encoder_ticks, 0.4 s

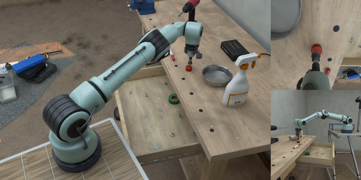R joints 75 76 38 45 -40 68 -47, 560 -772 202, 0 0 -100, 0 100 0, 40. Camera -330 -39 1027, 68 -30 -67, -45 -89 -5
2901,2911,2476,2558,1597,2827,1509,40

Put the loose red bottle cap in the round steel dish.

2901,2914,2473,2563,1597,2820,1511,0
